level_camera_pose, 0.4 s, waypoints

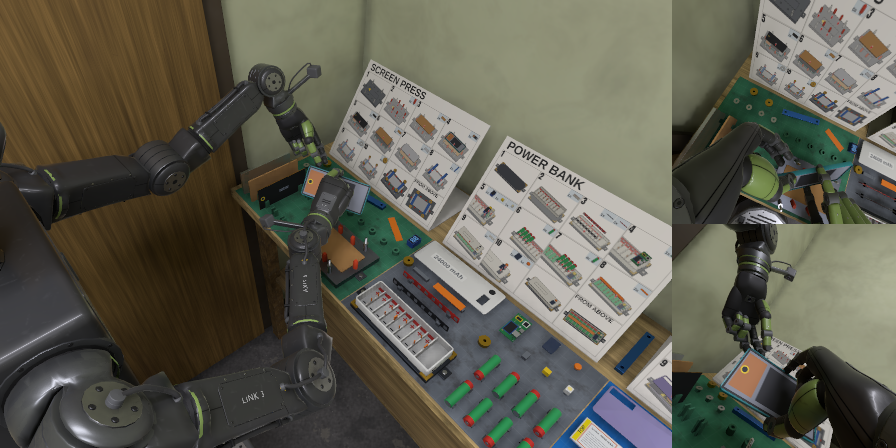R 7 721 813, 23 59 77, 29 -80 53, 47, tips 15 4 124, 15 88 125, 6 45 63, -10 42 57, -22 41 52. L -31 679 875, 44 65 -62, -15 -63 -76, 17, tips 15 -31 124, 23 -63 126, 6 -62 125, -10 -41 60, -22 -40 55. Base. Camera 862, 1 72 70, 100 -1 0
R502680453523559577529420553047t500500500i500500500m500500500r500500500l500500500 L492670469544565438485437424017t500500500i500500500m500500500r500500500l500500500 B500500500

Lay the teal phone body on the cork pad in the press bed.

R502682450523571567540430560032t501515500i501486500r499501499l500501499 L478674476550581469515457411014t500499501i500502500m501501500r500500504l501500503
